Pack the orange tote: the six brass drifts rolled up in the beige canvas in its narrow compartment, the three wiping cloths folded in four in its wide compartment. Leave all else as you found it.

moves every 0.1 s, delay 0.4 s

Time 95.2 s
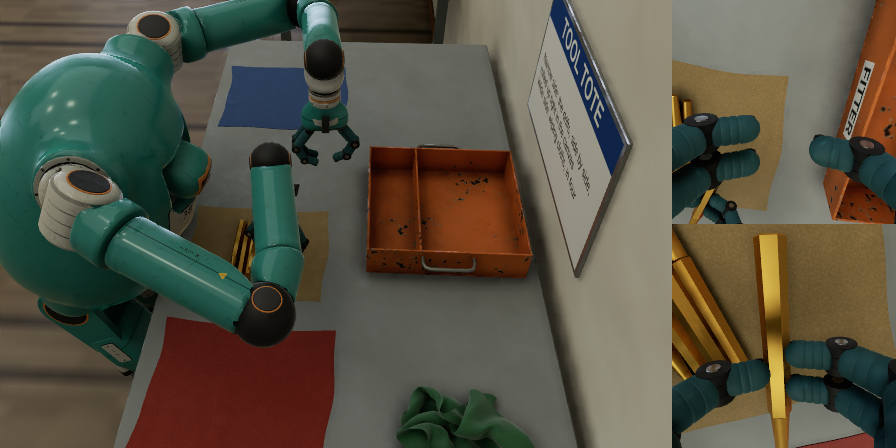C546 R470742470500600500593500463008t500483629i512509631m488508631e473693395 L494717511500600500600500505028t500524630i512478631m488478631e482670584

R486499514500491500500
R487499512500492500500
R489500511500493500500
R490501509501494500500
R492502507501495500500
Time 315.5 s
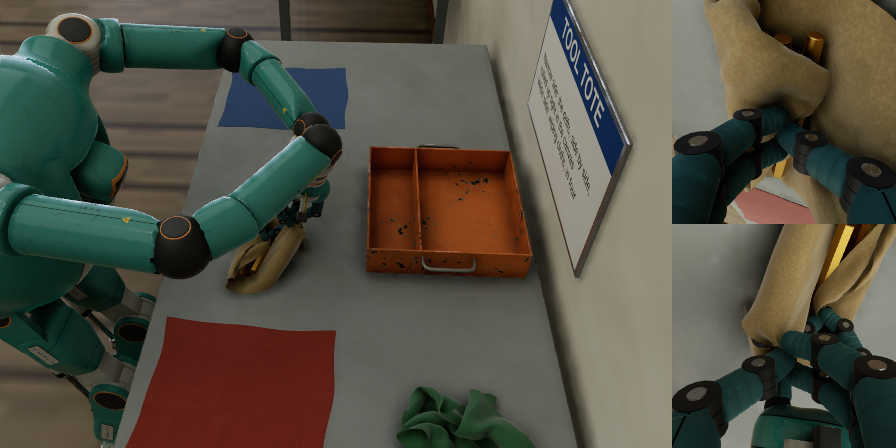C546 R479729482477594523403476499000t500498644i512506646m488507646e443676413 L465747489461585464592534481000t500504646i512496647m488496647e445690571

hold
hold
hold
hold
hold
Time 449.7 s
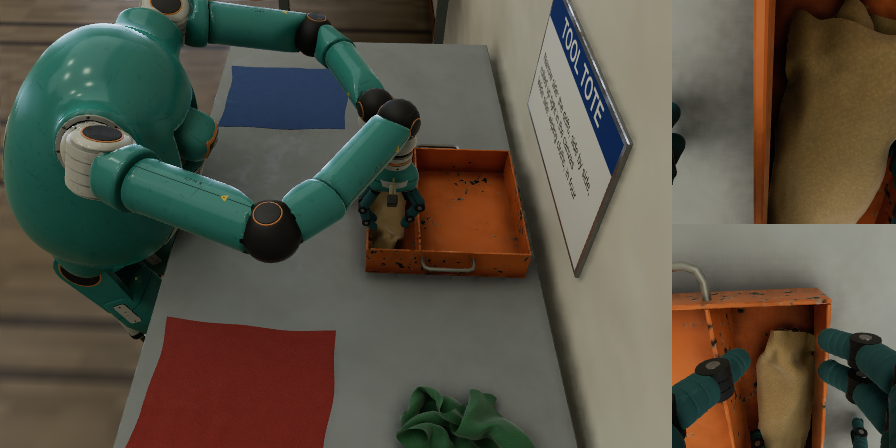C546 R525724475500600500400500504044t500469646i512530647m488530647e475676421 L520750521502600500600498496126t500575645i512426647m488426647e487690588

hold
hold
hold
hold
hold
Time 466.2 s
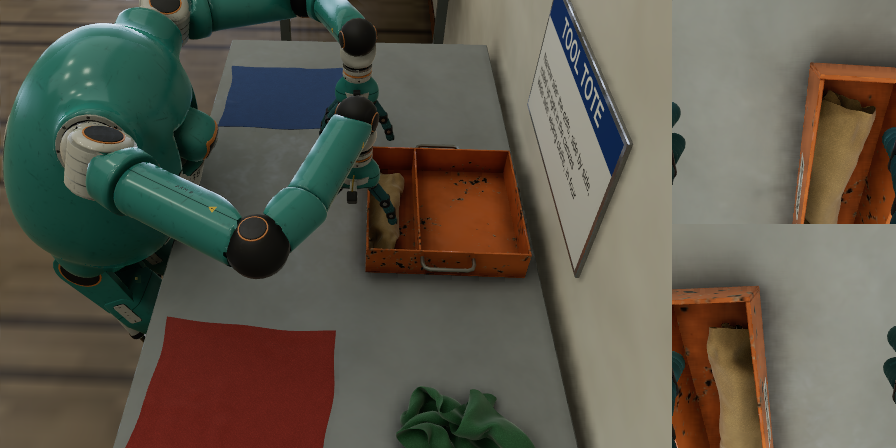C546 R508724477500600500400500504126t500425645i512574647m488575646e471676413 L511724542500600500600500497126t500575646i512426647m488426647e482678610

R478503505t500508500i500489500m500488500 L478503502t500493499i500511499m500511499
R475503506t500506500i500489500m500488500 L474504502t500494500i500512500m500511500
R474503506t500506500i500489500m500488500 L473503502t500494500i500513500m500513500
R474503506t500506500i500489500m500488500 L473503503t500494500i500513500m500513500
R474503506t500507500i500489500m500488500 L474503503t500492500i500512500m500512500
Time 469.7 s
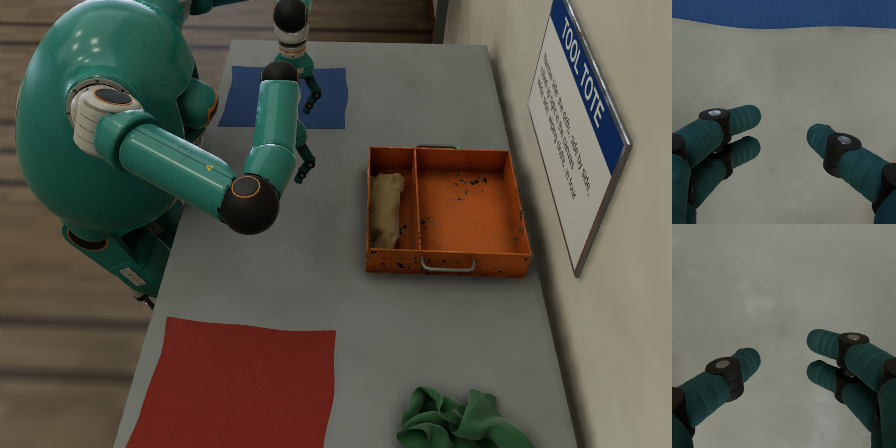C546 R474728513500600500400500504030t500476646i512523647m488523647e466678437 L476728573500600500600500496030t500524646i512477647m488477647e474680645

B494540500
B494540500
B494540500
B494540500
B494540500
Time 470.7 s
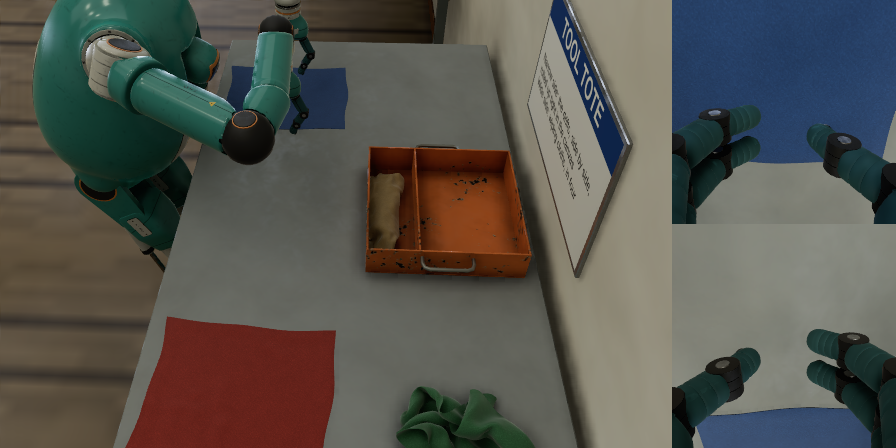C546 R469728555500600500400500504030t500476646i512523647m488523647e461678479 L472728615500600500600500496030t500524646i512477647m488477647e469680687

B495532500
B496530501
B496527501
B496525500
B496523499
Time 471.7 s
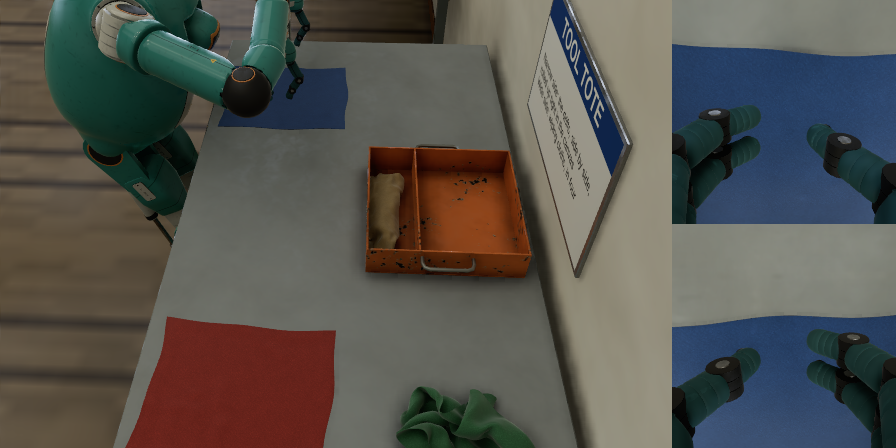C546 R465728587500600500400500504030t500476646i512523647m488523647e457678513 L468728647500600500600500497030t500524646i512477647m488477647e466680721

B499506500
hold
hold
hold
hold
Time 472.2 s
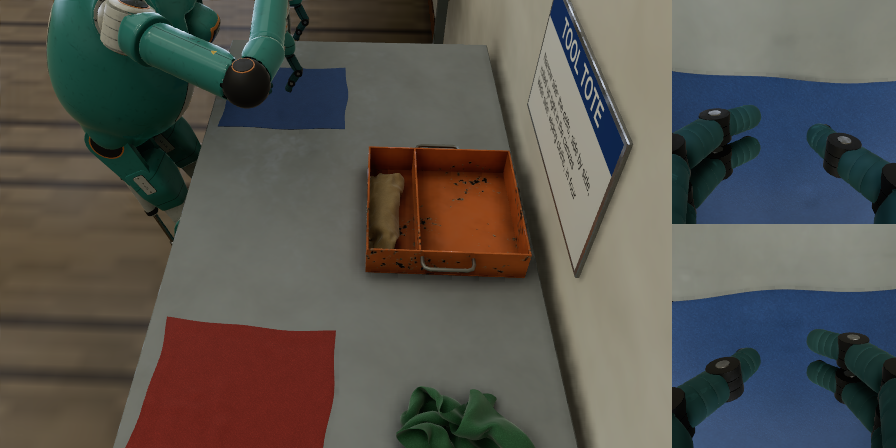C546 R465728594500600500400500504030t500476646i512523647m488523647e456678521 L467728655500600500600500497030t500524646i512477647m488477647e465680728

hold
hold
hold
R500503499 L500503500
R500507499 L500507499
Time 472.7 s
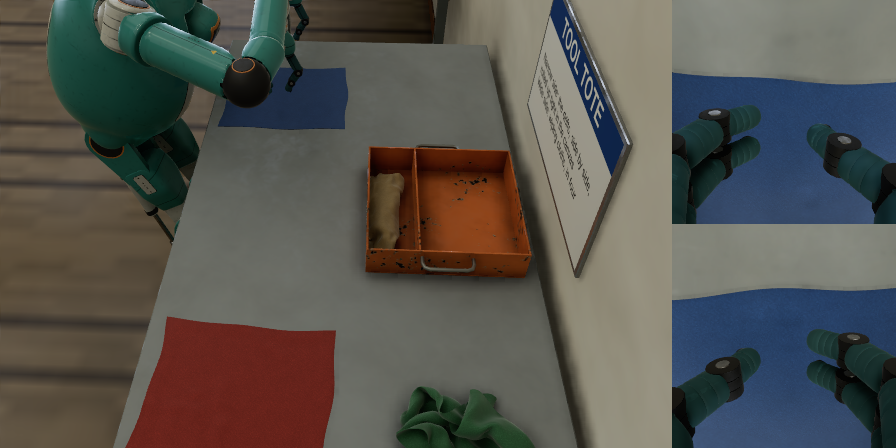C546 R465728595500600500400500504030t500476646i512523647m488523647e456678521 L467728655500600500600500497030t500524646i512477647m488477647e465680729

R500513499 L499513499
R501517498 L500517498
R501521497 L500522498
R501524497 L499525498
R501525497500499500500 L499526498
R501523498 L500524498
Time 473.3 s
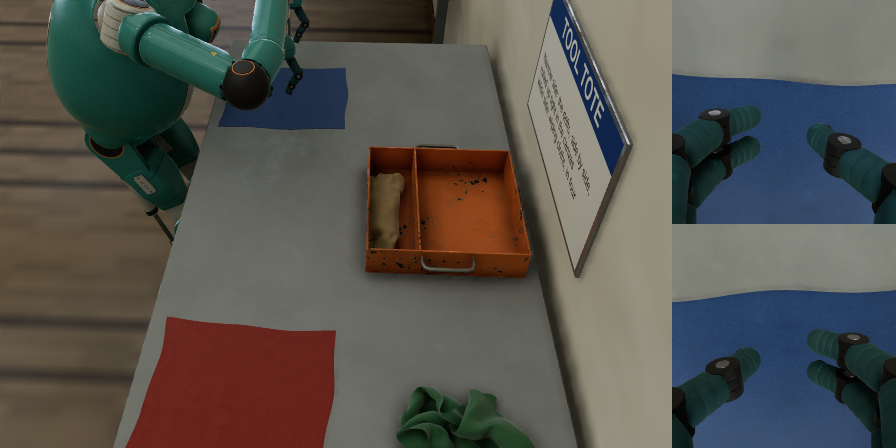C546 R465731594500600500400500504030t500476646i512523647m488523647e456680521 L467730655500600500600500497030t500524646i512477647m488477647e465682729

R500521498 L500522499
R500518499 L499519499
R500515500 L499516500
R500513500 L500512500
R500510500 L501509500
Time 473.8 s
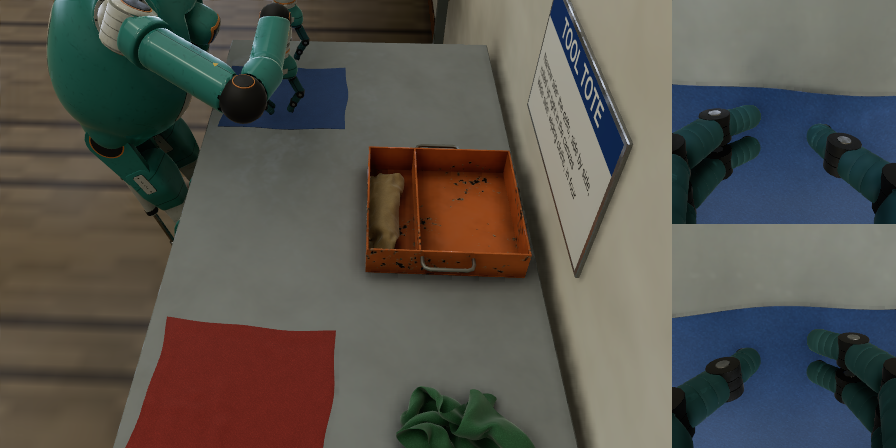C546 R465742593500600500400500503030t500476646i512523647m488523647e454687519 L467742654500600500600500497030t500524646i512477647m488477647e464690728

R500507500 L500507500
L500504500
R500503500
hold
hold
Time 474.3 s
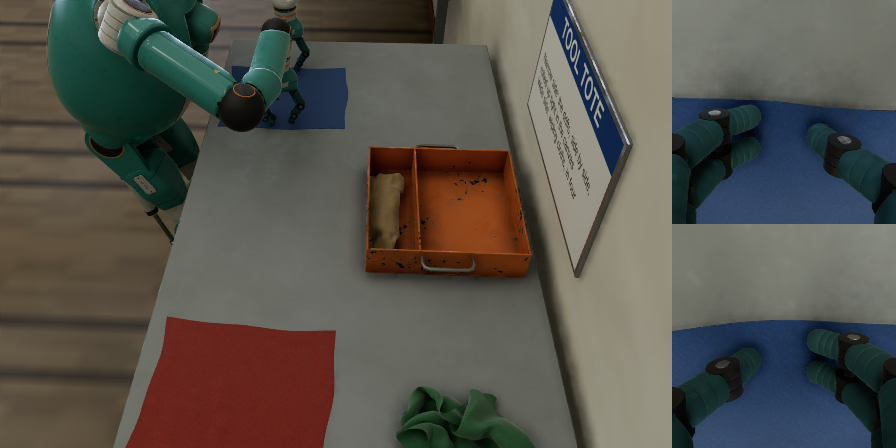C546 R465751593500600500400500503030t500476646i512523647m488523647e453691519 L467751654500600500600500496030t500524646i512477647m488477647e463695728

Rt500505500i500496500m500496500 Lt500495500i500505500m500505500
hold
Rt500505499i500496500m500496500 Lt500495500m500505500
Rt500506500i500496501m500496501 Lt500495500i500504500m500505500
Ri500496501m500496501 Lt500495500i500504500m500505500
Rt500505500m500496500 Lt500495500i500504500m500505500
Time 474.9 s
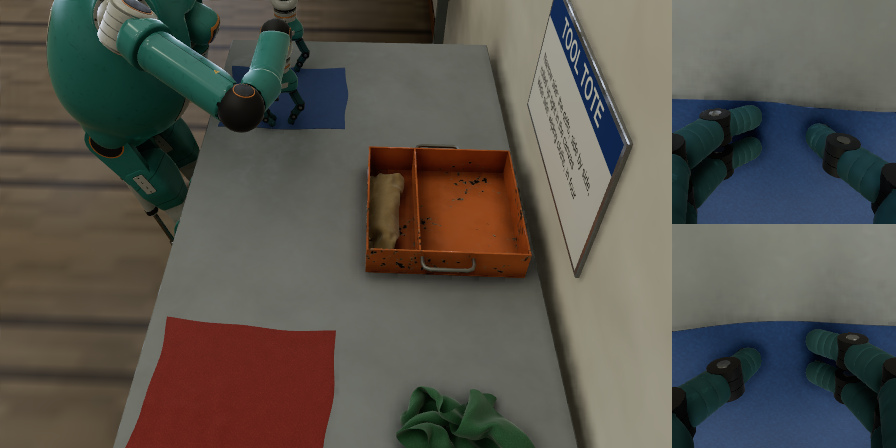C546 R465751593500600500400500503026t500477646i512521646m488521646e453691519 L467752654501600500600499496026t500522646i512479646m488479647e462695728

Rt500505500i500495500m500495500 Lt500495500i500504500m500505500
Rt500505500i500495500m500495500 Lt500496500i500504500m500505500
Rt500505500 Lt500496500m500505500
Rt500505500i500496500m500496500 Lt500496500i500503500m500505500
Rt500505500i500496500m500496500 Lt500496500i500503500m500505500
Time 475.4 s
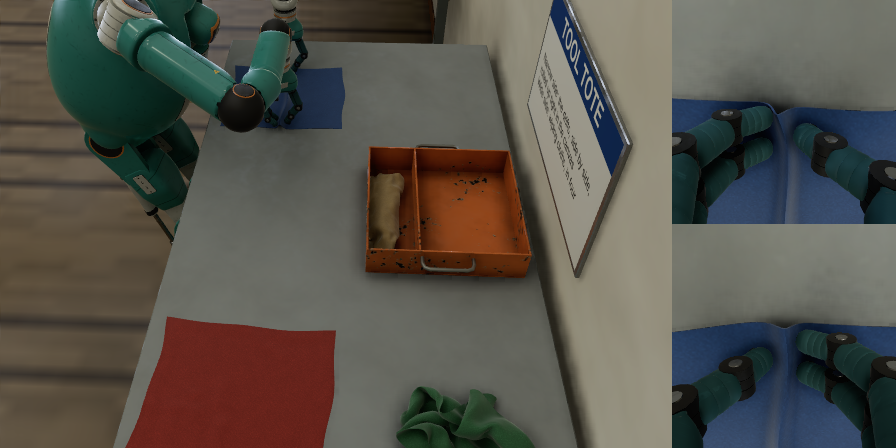C546 R465751593500600500400500503015t500484646i512516646m488515646e453691519 L467752654501600500600499496013t500515645i512485646m488485646e462695728

Rt500505500m500496500 Lt500496501i500503501
Rt500505500i500496501m500496501 Lt500496501i500503501m500505500
Rt500506499i500496500m500495500 Lt500501500i500504500m500505500
Rt500502499i500495500m500494500 Li500506500m500506500
Ri500494499m500499499 Lm500507499
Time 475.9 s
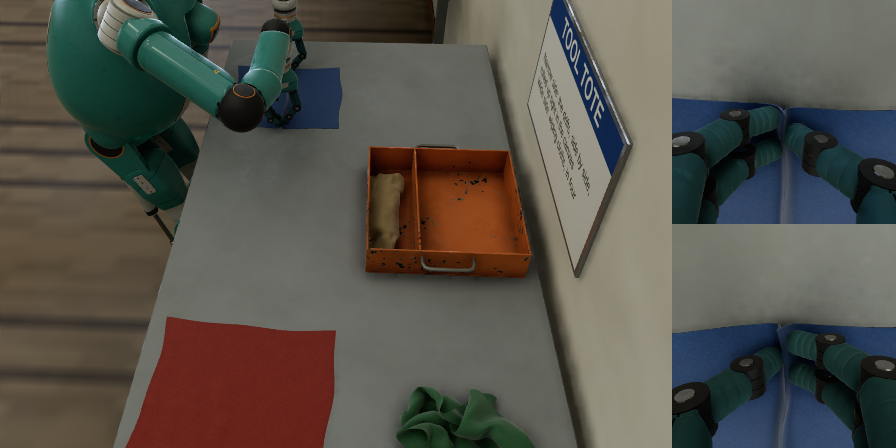C546 R465751593500600500400500503001t500491646i512509646m488509646e453691519 L467752654501600500600499496000t500509645i512490646m488493647e462695728

Ri500493499 Li500506500m500502499
Ri500498499m500498499 Li500506499
Rt500515493i500491495m500488495 Lt500493497i500505498m500506497
Rt500525486i500483491m500480491 Lt500482491i500513493m500516493
Rt500532479i500476486m500474486 Lt500472483i500521488m500524487
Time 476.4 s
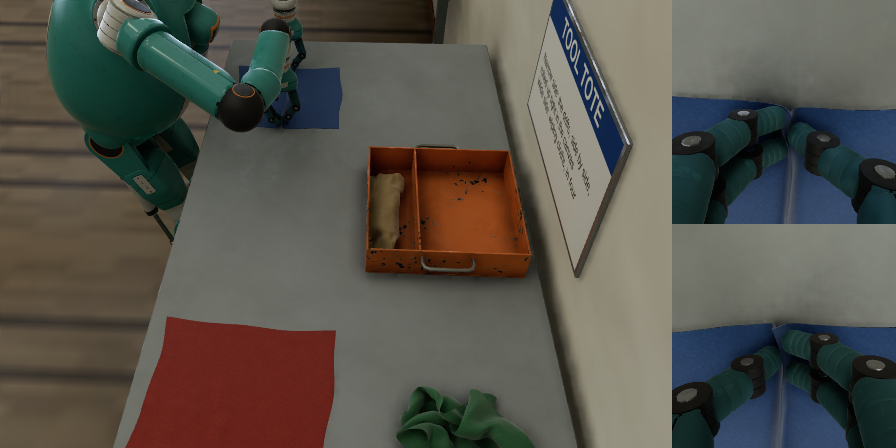C546 R465751593500600500400500503000t500490647i512506647m488507647e453691519 L467751654501600500600499496000t500511646i512494647m488496648e462695728

Lt500470481i500523486m500525485
Ri500477487 Li500521488
R500500500500500500500 L500500500
hold
hold
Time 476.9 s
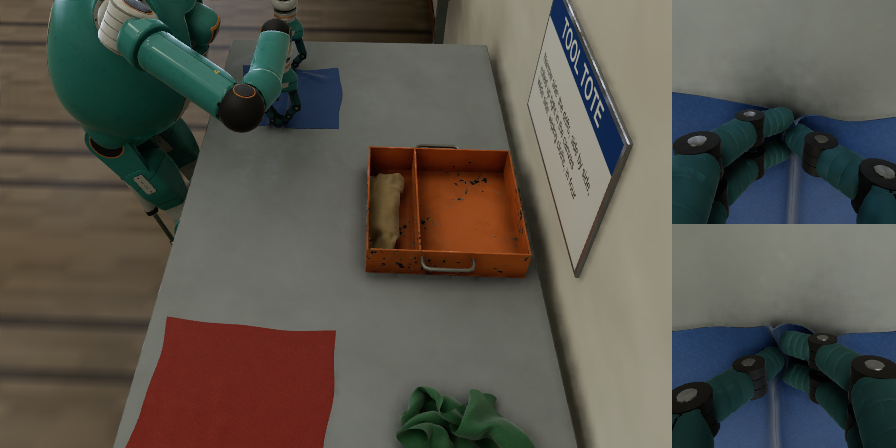C546 R465751593500600500400500503000t500492646i512505646m488505646e453691519 L467752654501600500600499496000t500509645i512498645m488498646e462695728

hold
hold
hold
hold
R500498499 L500498501
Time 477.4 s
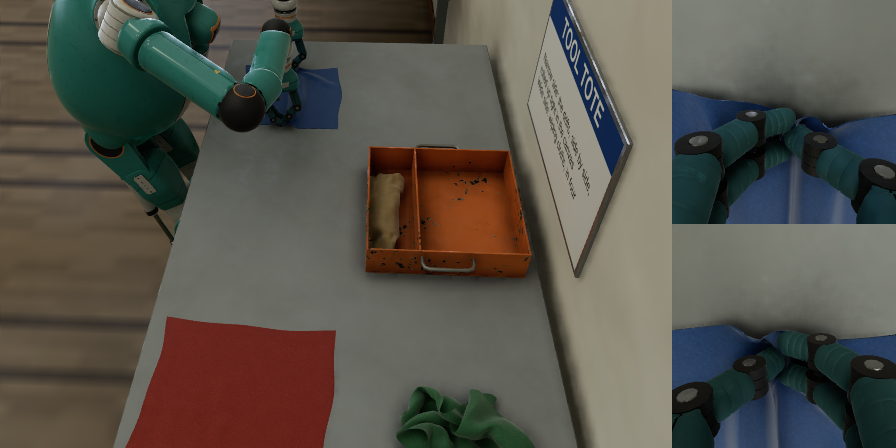C546 R466751593500600500400500503000t500492645i512504646m488503646e453691519 L467752653501600500600499496000t500508644i512499645m488499646e463695728

R500495498 L500495501
R500490498 L500490501
R499487499 L500487502
R499484499 L500484502
R499481498 L499481502
R499477498499500501500 L499477501
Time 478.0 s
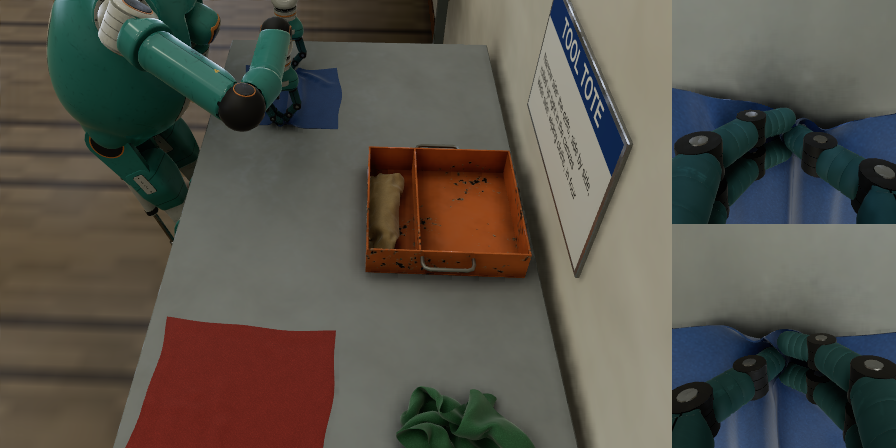C546 R466750593500600500400500503000t500492645i512504646m488503646e453691519 L467750653501600500600499496000t500508644i512499645m488499646e463694728

R499473499 L499474501
R498471499 L499472502
R498471499 L498471502
R498472498499501500500 L498472501
R498473499 L498473501
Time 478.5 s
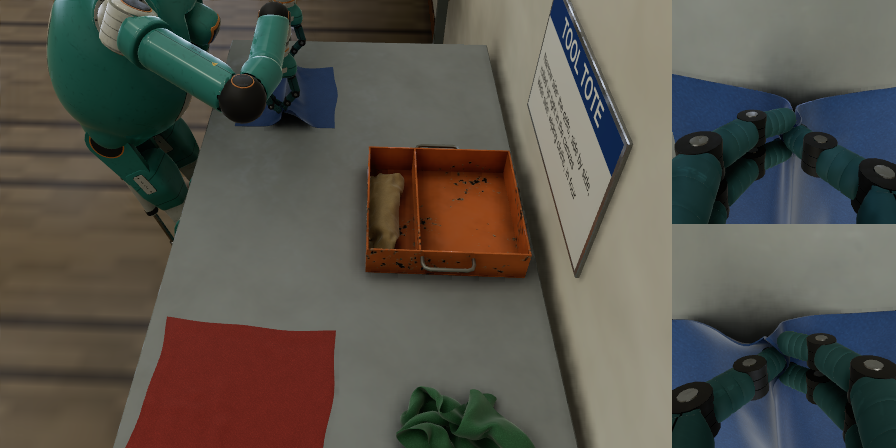C546 R465739593500600500400500503000t500493645i512504646m488503646e454686519 L467740653501600500600499496000t500508644i512499645m488499646e464689728

R498475499 L499475501
R498477499 L498477502e501477500
R499479498 L498480501e500473502
R499481498 L499481501e499478501
R499484499 L499484501e500486500
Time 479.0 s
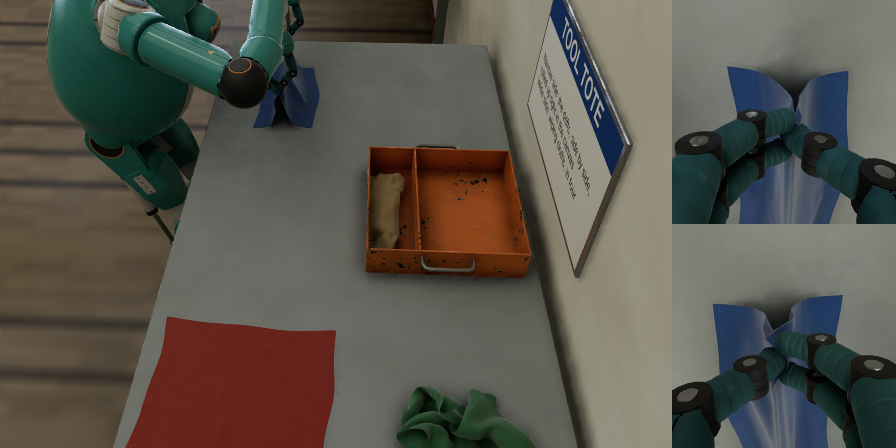C546 R464725593500600500400500503000t500493645i512504646m488503646e455677520 L466725654501600500600499496000t500508644i512499645m488499646e466681727

R499485499 L499486502
R499488499 L499488502
R499489499 L500489501
R499492498 L500492501
R500493498 L500494501
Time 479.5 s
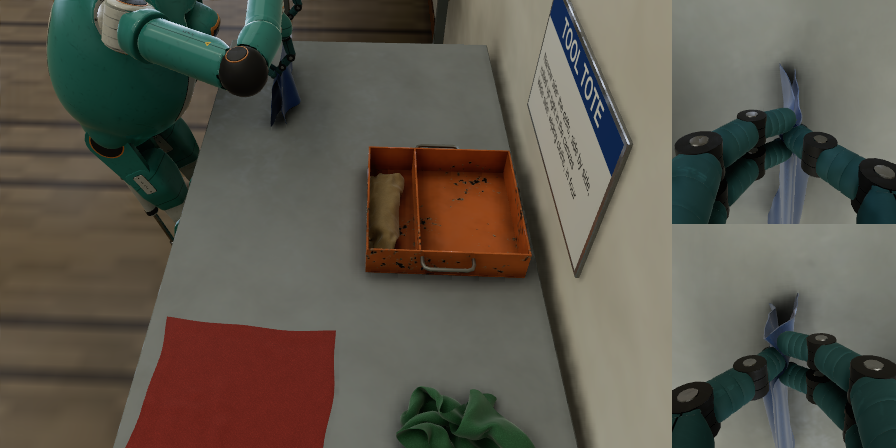C546 R463716593500600500400500503000t500493645i512504646m488503646e456671520 L465716653501600499600499496000t500508644i512499645m488499646e466671727

hold
hold
hold
hold
hold
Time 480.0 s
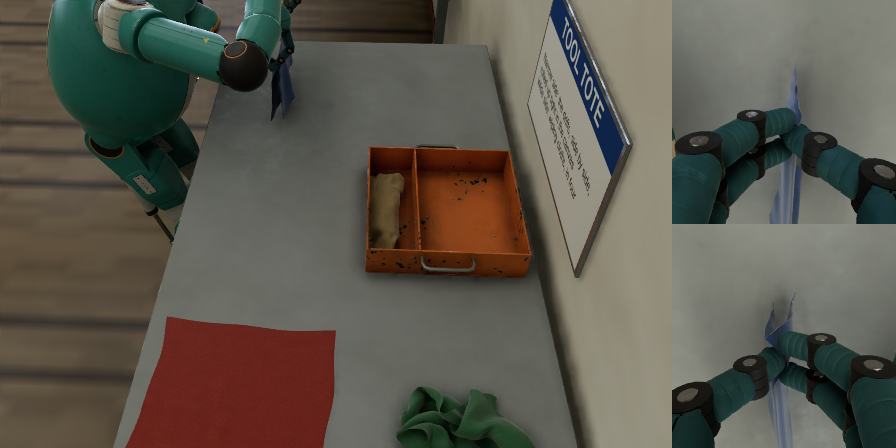C546 R463710593500600500400500503000t500493645i512504646m488503646e456669521 L465711654501600499600499496000t500508644i512499645m488499646e466668727

hold
hold
hold
hold
hold
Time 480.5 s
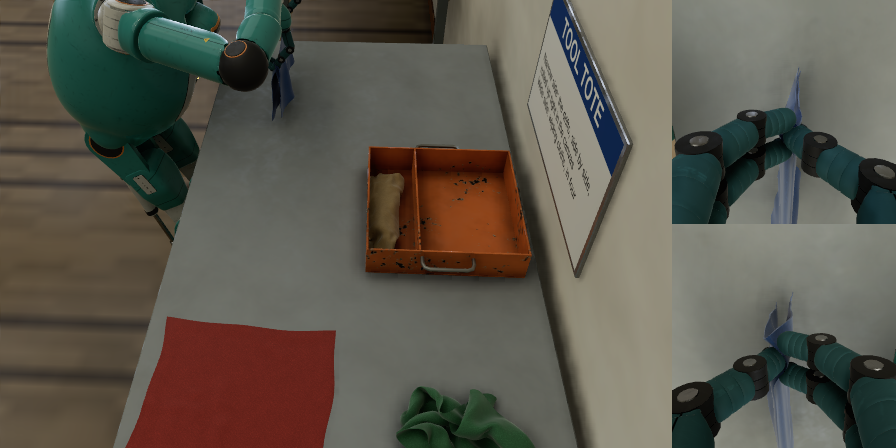C546 R463710593500600500400500503000t500493645i512504646m488503646e456668521 L465711654500600499600500497000t500508644i512499645m488499646e466668727

hold
hold
hold
hold
hold
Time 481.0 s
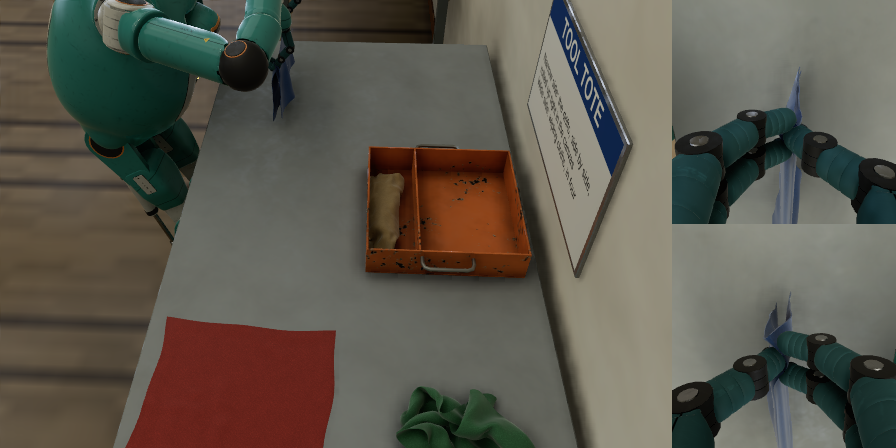C546 R463710593500600500400500503000t500493645i512504646m488503646e456668521 L465711654500600499600500497000t500508644i512499645m488499646e466668727

hold
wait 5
R503500499 L502500501
R506501499 L506501501
R509504498 L510504501501500501500
R512506498500500501500 L513506501
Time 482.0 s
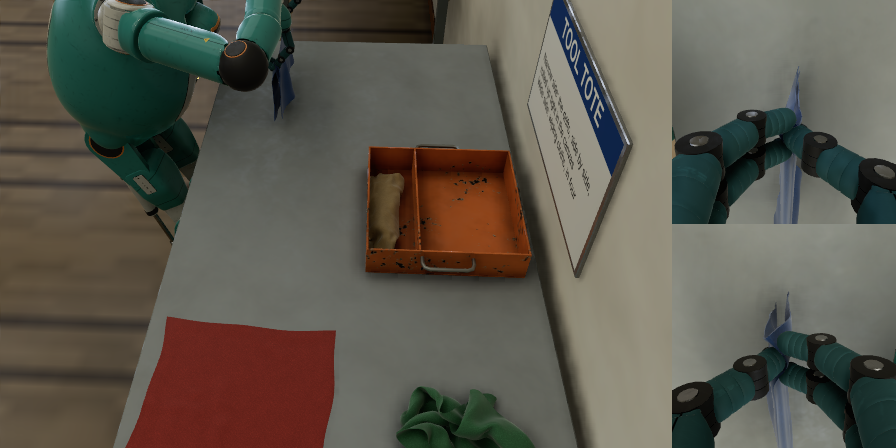C546 R463710593500600500400500503000t500493645i512504646m488503646e456668521 L465711654500600499600500497000t500508644i512499645m488499646e466668727

R515509498500500503500 L515509501500499503500
R518513498500500504500 L517513501500499504500
R519516498499500505500 L519516500500500504500
R520517498499500505500 L521518500501500504500
R521518498500500504500 L522518500501500505500
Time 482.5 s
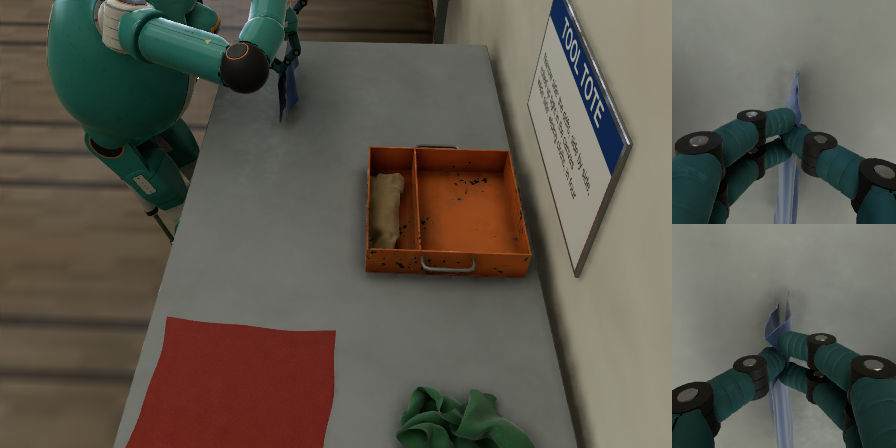C546 R468712593499600500400499503000t500493645i512504646m488503646e456670521 L470713653499600500600501497000t500508644i512499645m488499646e466669727

R522518498500500504500 L522518500500500504500
R522518497500500504500 L522518500500500504500
R522518498500500504500 L522517500500500504500
R521518498500501504500 L522517500500500504500
R522518498500501504500 L522518501500500504500
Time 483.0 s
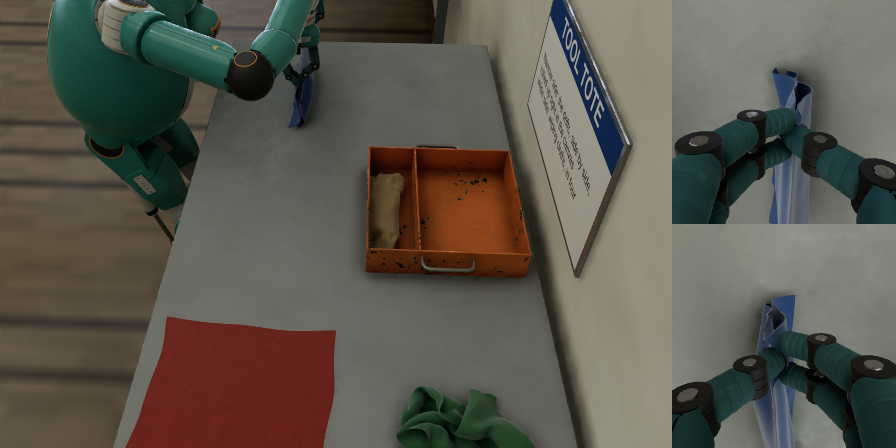C546 R477720593491600500400491503000t500493645i512504646m488503646e458676523 L479720653491600500600509497000t500508644i512499645m488499646e467675725

R522518498500500504500e506505511 L522519500501500504500
R521518498500500505500 L522519500501500504500
R521518498500500505500 L522519500500500505500
R521519498500500505500 L521518500500500506500
R520518498500500505500 L520518501501500505500
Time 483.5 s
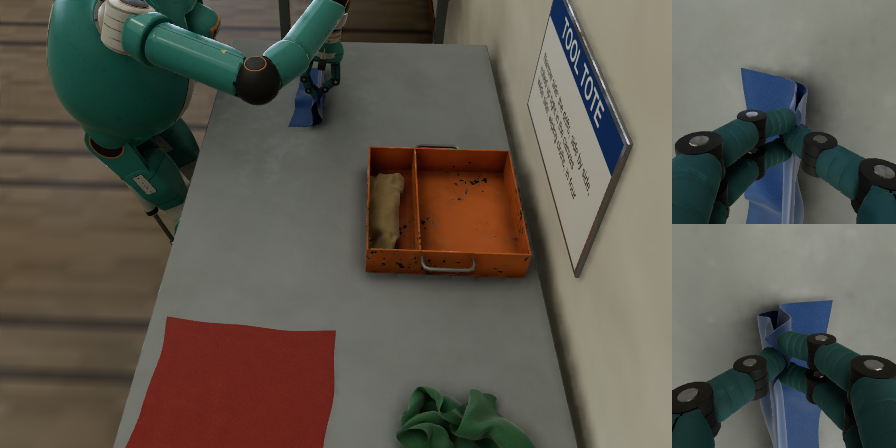C546 R489730592482598501402482503000t500493645i512504646m488503646e461681528 L491731653482598500598518497000t500508644i512499645m488499646e469680720

R519517498499500505500 L519517500501500505500
R518515498499500505500 L518516500500500505500
R516514498500500504500 L517514501500500504500
R514512499500500504500 L515513501501500503500
R512511499500500503500 L512511500501500503500
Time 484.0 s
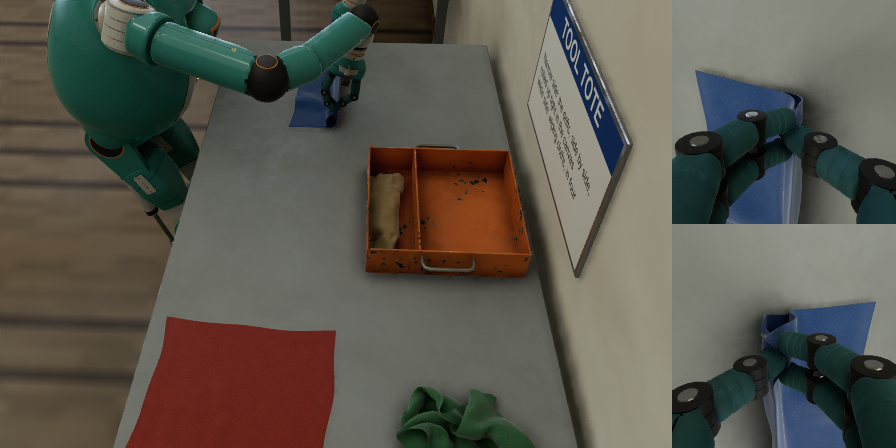C546 R500740592472596501404472503000t500493645i512504646m488503646e464685536 L502740653472596501596528497000t500508644i512499645m488499646e472685712

R511509499500500502500 L511509500500500503500
R509507498499500502500 L509508501500500502500
R507505498499500502500 L507506501
R505504499 L505504501501500501500
L503503501
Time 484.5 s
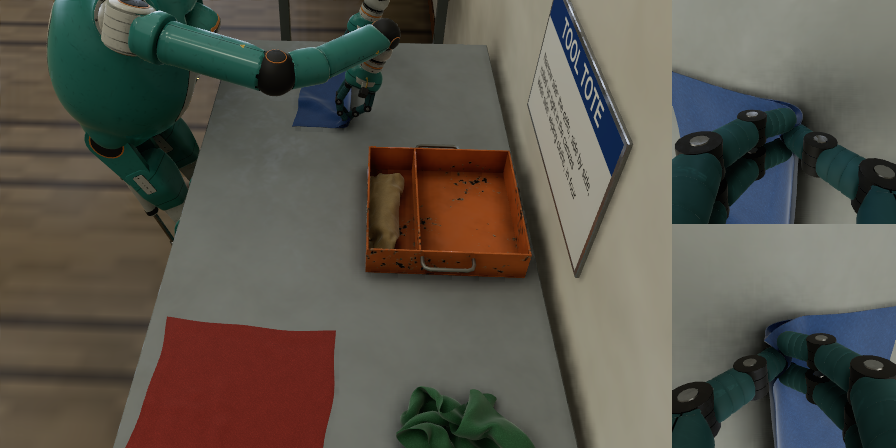C546 R507747592465594501406465503000t500493645i512504646m488503645e468688546 L509747652465594501594535497000t500508644i512499645m488499646e474688702

hold
hold
hold
hold
hold
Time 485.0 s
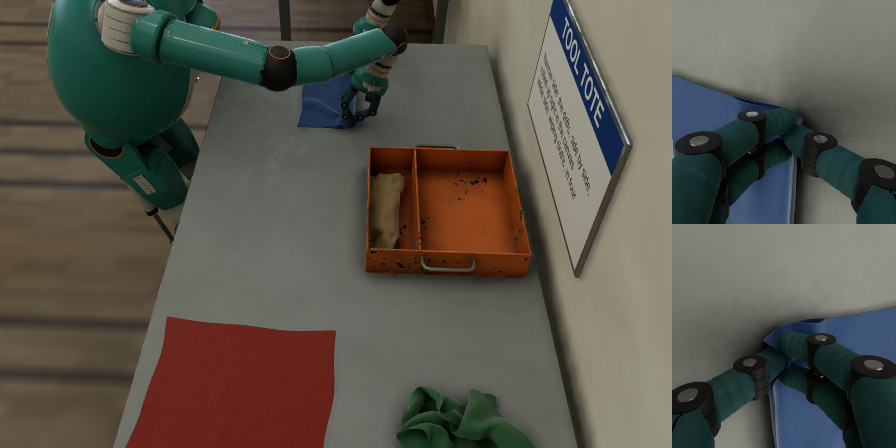C546 R510749591463593501407463503000t500493645i512504646m488503645e469689551 L512749652463593501593537497000t500508644i512499645m488499646e475689697

hold
Rt500526484i500482490m500482490 Lt500475485i500515491m500519489
Rt500510493i500496496m500497496 L500500501t500490494i500501497m500504496
Rt500491499i500513500m500514500 Lt500509500i500484501m500485500
Rt500483500i500518501m500519501 Lt500516501i500479502m500479501
Rt500481502i500520502m500520502 Lt500518502i500478502m500478501
Rt500489501i500511501m500511501 L500499500t500510501i500488501m500488501
Rm500504500 Li500496500m500496500
Ri500500501
Ri500499500m500499500 Lm500501500
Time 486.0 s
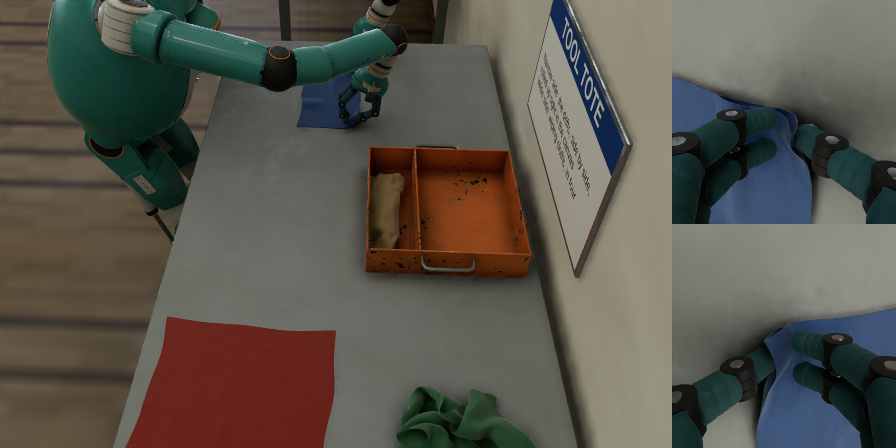C546 R510749591463593500407463503010t500486644i512513645m488513645e469689551 L512750652463593502593537497010t500515644i512488645m488488646e475689697

Rt500499501
R500499500 L500499500
hold
R500498500 L500498500
R500497500 L500497500
R500494500 L500494500
R500491500t500501500 L500491500
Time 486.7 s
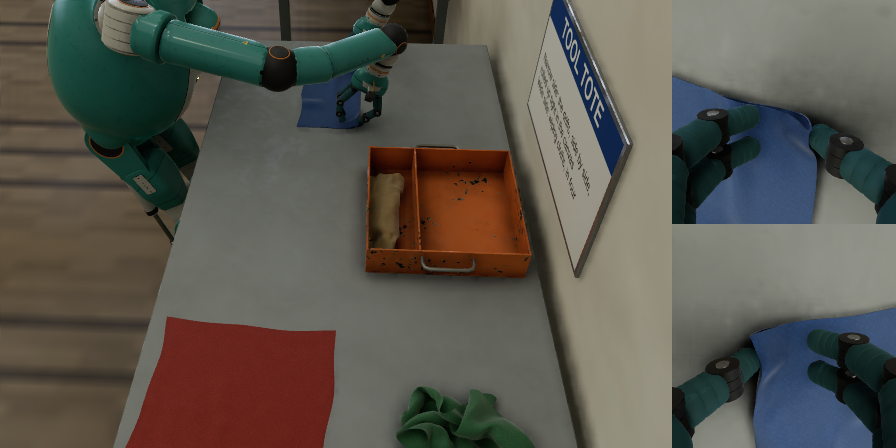C546 R510749591463593500407463503030t500476646i512523646m488523646e469689551 L512749652463593502593537497031t500525645i512476646m488477646e475689697

R500488500 L500488500
R501485500 L500486500
R501483500 L500484500
R500483500e501487500 L500483500e501485502
R500487500e501488499 L500487500e501485501
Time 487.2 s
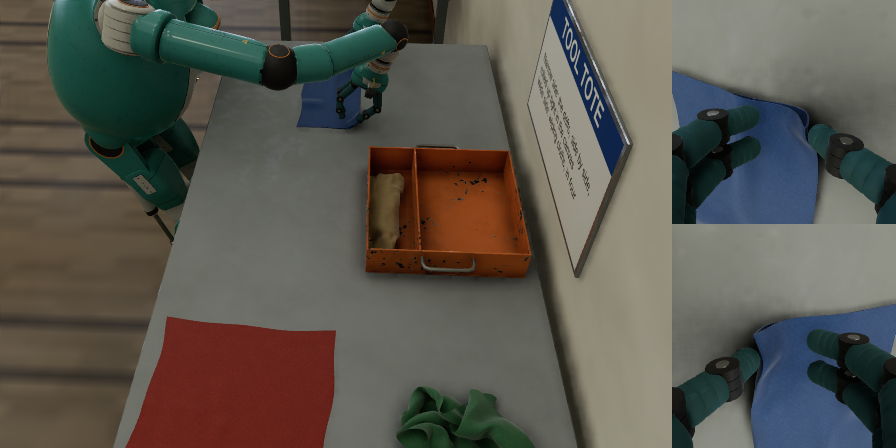C546 R510746591463593500407463503030t500475646i512523646m488523646e469688551 L512747653463593502593537497031t500525645i512476646m488477646e475687697

Re501493500 L500493500
R499501500500500501500
R500500500
hold
R498499501500502499500 L501500499500501500500
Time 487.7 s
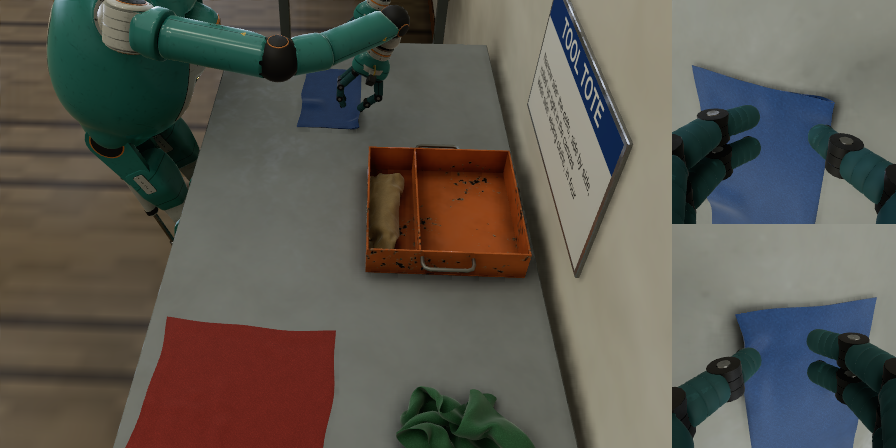C546 R510738591463593501407463503029t500476646i512523646m488523646e469682550 L512738653463593502593537497031t500525645i512476646m488477646e476681698

R493499502501505499500 L503499498499505499500
R489499503501508498500 L504498496499508498500
R487499503500510498500 L505498495499509498500
R485498504500511497500 L506498495499510497500
R484498506501512497500 L507498494498512497500
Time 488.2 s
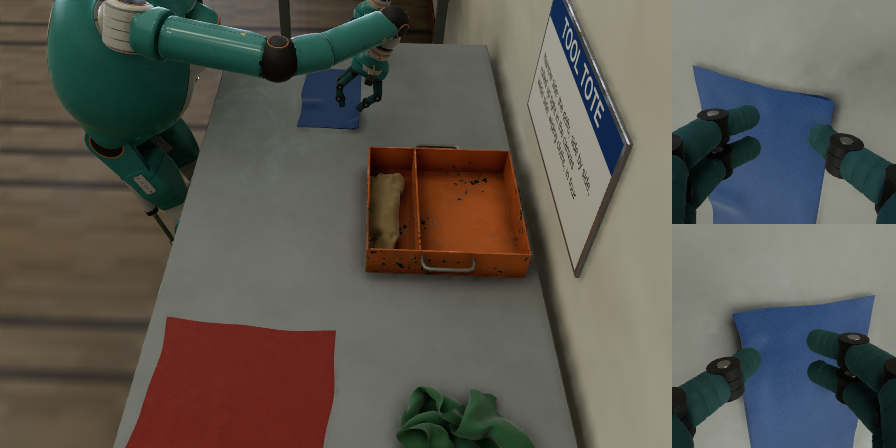C546 R509738592463593501407463505029t500476646i512523646m488523646e469682550 L512738652463593502593537496031t500525645i512476646m488477646e476681698

R483497507501513497500 L506498493498513497500
R483497508501513497500 L506498491498514497500
R482497509500514496500 L506497490498515497500
R482497510500516496500e492497484 L505497490497515497500
R483497511500517496500 L504497489497516497500
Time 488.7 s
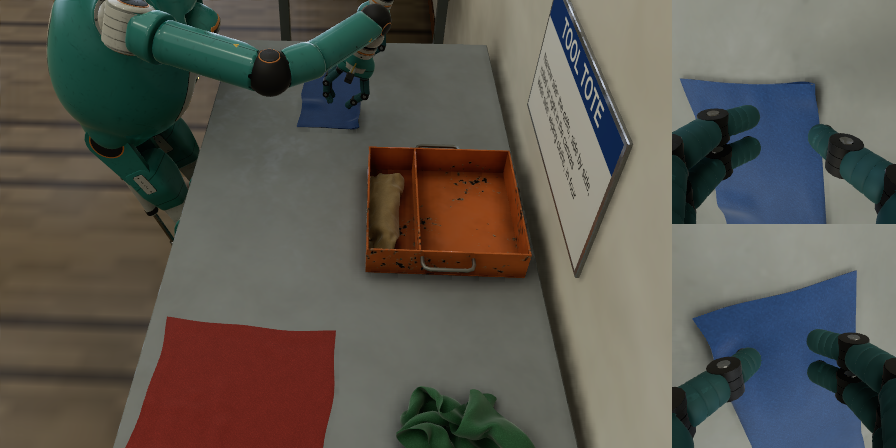C546 R502737594469595509408468523029t500476646i512523646m488523646e466684539 L516737650468595506592533476031t500525645i512476646m488477646e476680694

R483497512500517496500 L503497488497517497500
R484497512499517496500 L502497487497517497500
R485497513499517496500 L501496486496517497500
R486496514498518496500 L500496486496517497500
R486497514498518496500 L499497487495517498500
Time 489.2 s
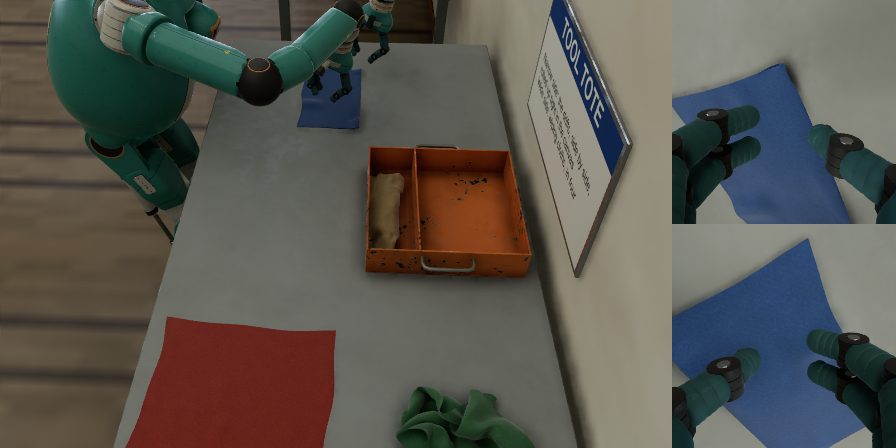C546 R493735600480597516416475548029t500476646i512523646m488523646e461683530 L518736644475596510583526450031t500525645i512476646m488477646e477678688

R488497515498518496500 L498497486495517498500
R489497515498518496500 L497497486496517498500
R491496515498518496500 L495496486496517499500
R492496514497518496500 L494496487495517500500
R493497513497517497500e508493514 L494496488495516500500
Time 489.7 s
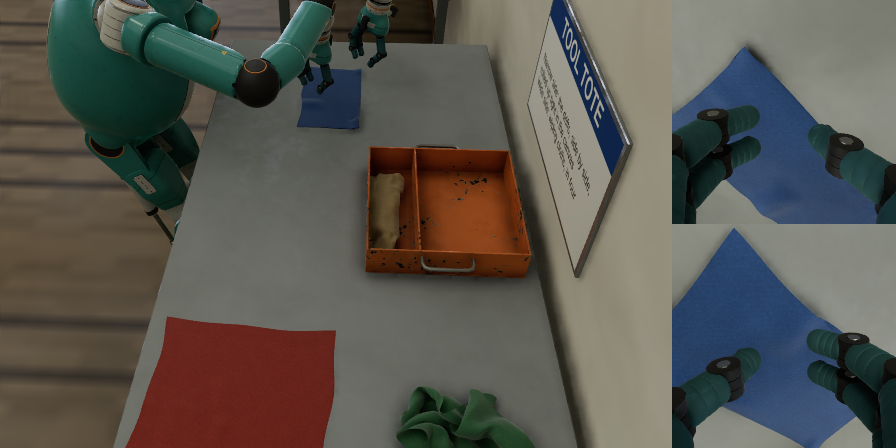C546 R485734607494598518435482574029t500476646i512523646m488523646e460683528 L519734637483598509563518425031t500525645i512476646m488477646e477676685

R494497513497517497500 L493497489496516499500
R495497512497516497500 L493497489496515500500
R496497511497516498500 L493497490496514500500
R497497510497515498500 L492498490496514500500
R498497509497514498500 L492498492496513501500
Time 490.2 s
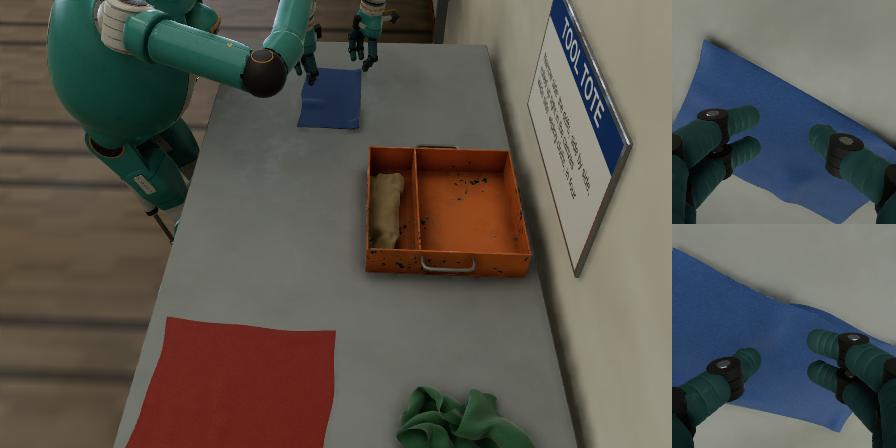C546 R481732615506599513461490592029t500476646i512523646m488523646e463680533 L516732630487599506537510408031t500525645i512476646m488477646e477676684

R498498508497512498500 L492497493497512501500
R499498508497511499500 L492498494497511501500
R499498506498511499500 L493498494497509501500
R499498505498509499500 L494499496498508501500
R499499504498506499500 L496499497499506500500
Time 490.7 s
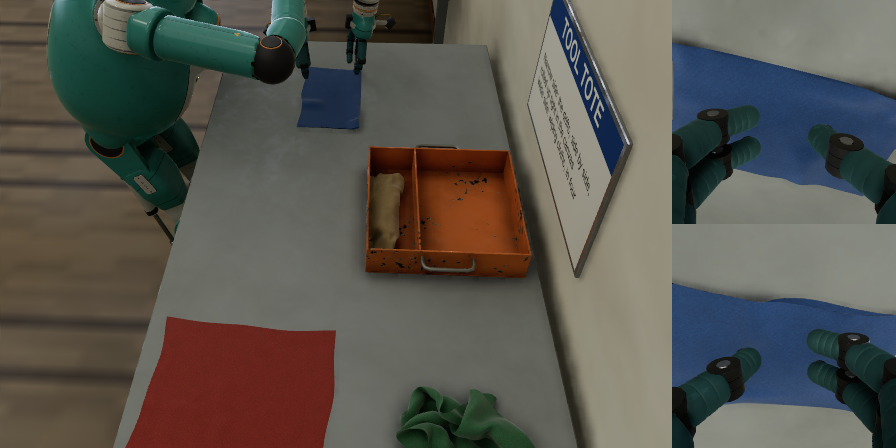C546 R479730620512599505487497599029t500476646i512523646m488523646e467678542 L512731625487599502512504401031t500525645i512476646m488477646e477676684

R500500502499503500500
hold
hold
hold
R501503500 L500503500
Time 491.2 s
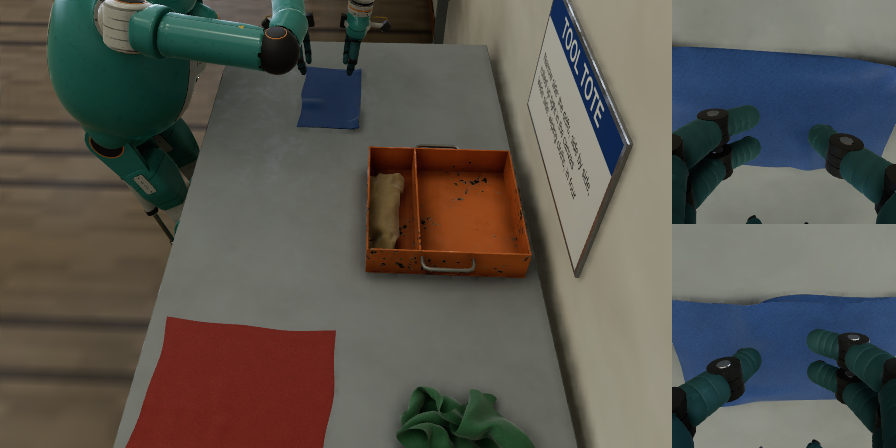C546 R479729623514599499503501600029t500476646i512523646m488523646e469677549 L509730622487599501497500400031t500525645i512476646m488477646e477676685

R502506500500501501500 L501507500500501499500
R504511501500501502500 L502512499500502499500
R505515501500501502500 L503515499500502498500
R507519501500502502500 L504519499499502497500
R508521501500503503500 L504521499499502497500
R507522501501503503500 L504522499500502497500
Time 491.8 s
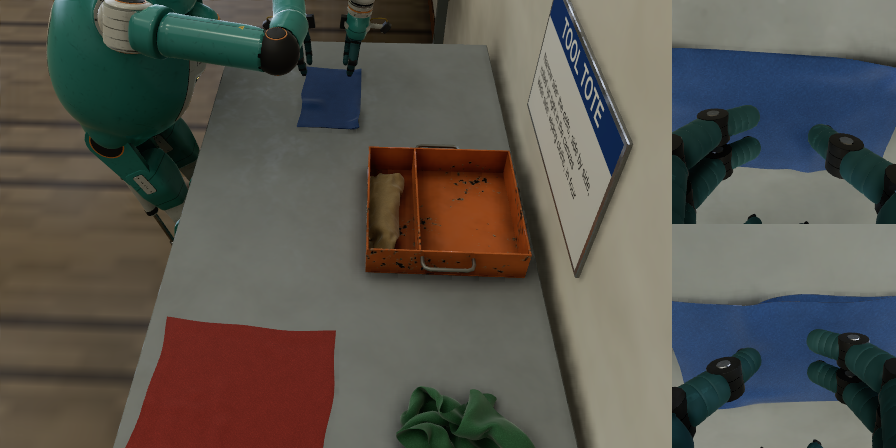C546 R479731623513599499504501600029t500476646i512523646m488523646e469678549 L509731622487599501497500400031t500525645i512476646m488477646e477677685

R506521501501502502500 L503522499500502498500
R504520501500501501500 L502519499500502498500
R502517501 L501517499
R500514500 L500514500
R500512499 L500512500
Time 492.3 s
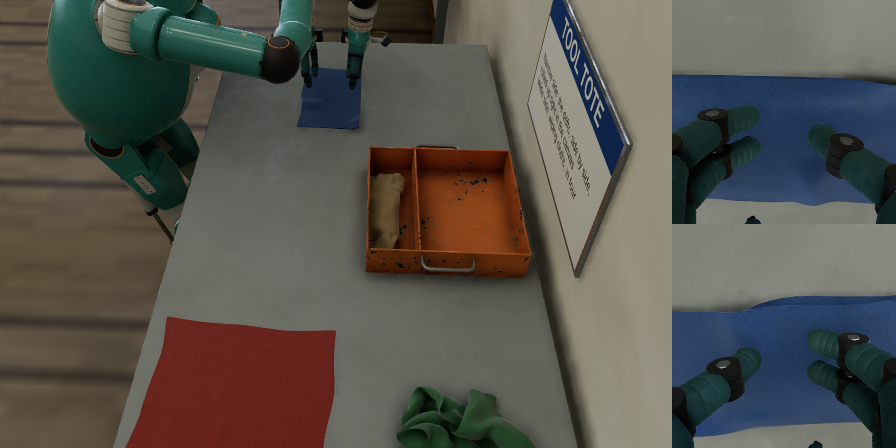C546 R483741623508600499508500600029t500476646i512523646m488523646e469684550 L511741622492600501493500400031t500525645i512476646m488477646e476681684

R500509500 L500509500
R500506500 L500507500
R500503500
R500502500500500501500i500501501
R500502499
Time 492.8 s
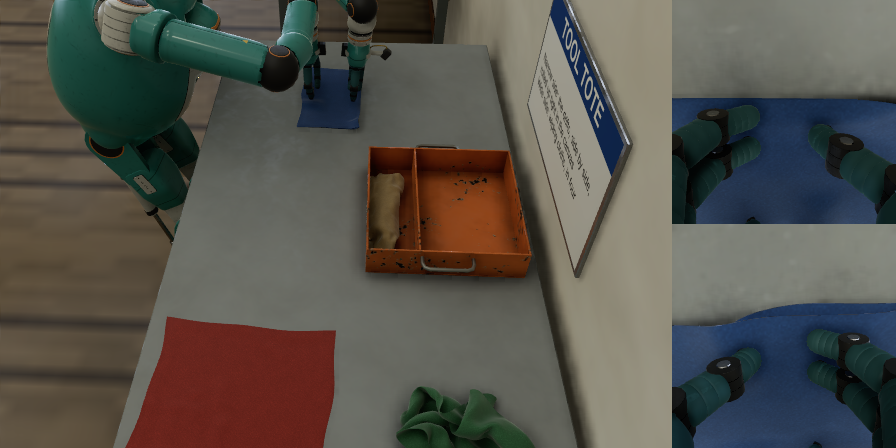C546 R484749623507600499509501600029t500476646i512523646m488523646e468689550 L512750621493600501491500400031t500525645i512476646m488477646e476686684

Ri500502501 Li500500501
Rt500505500i500498501m500497500 Lt500496499i500503500m500503499
Ri500497501m500496501 Lt500485495i500511497m500511496
Rt500506500i500496501 L500502500t500475489i500519493m500519493
R500503499t500506500i500496501m500495500 Lt500473487i500522492m500522492
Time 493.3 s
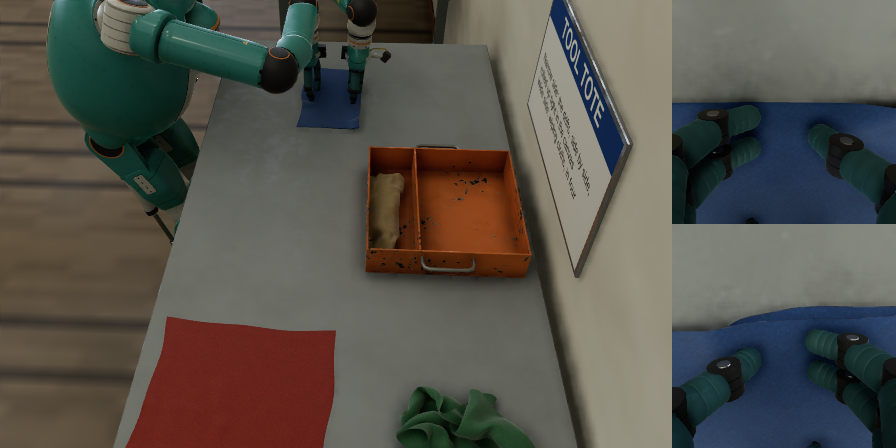C546 R484751624507600499509500600029t500476646i512522646m488523646e468690550 L512751621494600501491500400030t500525645i512477646m488477646e476686683

Rt500506500i500496501m500494500 Lt500481491i500517494m500517494
Rt500506500i500496501m500494500 Lt500489496i500512496m500512496
Rt500506500i500496501m500494500 Lt500491497i500510496m500511496
Rt500506499i500495500m500494499 Lt500490496i500511496m500512496
Rt500506499i500495500m500494499 Lt500511509i500495505m500495505
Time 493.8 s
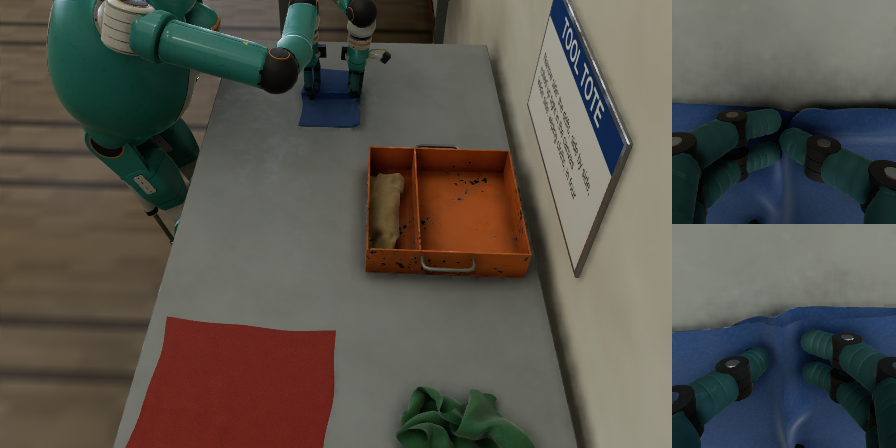C546 R484751624507600500509500600020t500482646i512519646m488519647e468690550 L512752622493600501491500400000t500506638i512490642m488490642e476687684

Rt500506500m500494500 Lt500510509i500495505m500496505
Ri500501501 Lt500508507i500498504m500498504
Rt500501499i500501500m500494499 Lt500501503i500501502m500502501
Rm500492499 Lt500497501i500502501m500504500
R501500500500500500500m500492499 L500501500t500496501i500504501m500505500
